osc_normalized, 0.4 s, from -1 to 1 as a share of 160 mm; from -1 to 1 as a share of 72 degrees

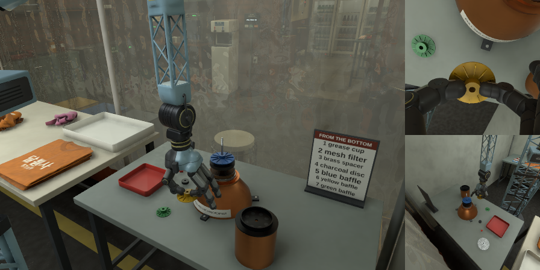R 330 -449 125, -1 -6 -100, -10 -99 6, 16, tips 0 -21 156, 30 94 177, 0 18 159, -30 95 176. Camera -402 -689 693, 88 22 -42, 22 -97 -3

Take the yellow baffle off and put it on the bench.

[-0.153, 0.087, -0.498, -0.011, 0.003, -0.176, 0.99, 0.000, 0.000, 0.000, 0.000, 0.000, 0.000, 0.000, 0.000, 0.000, 0.000, 0.000, 0.000]
